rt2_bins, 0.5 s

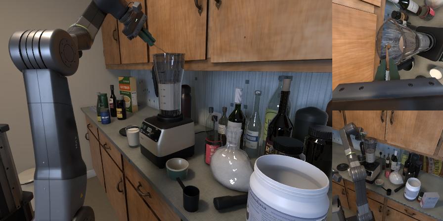R 180 493 549, 53 57 -63, -28 -59 -76, 8. Camera 384 -287 450, -18 95 -25, 98 18 -3

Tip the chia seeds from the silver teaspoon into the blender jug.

0 129 128 128 141 142 115 255
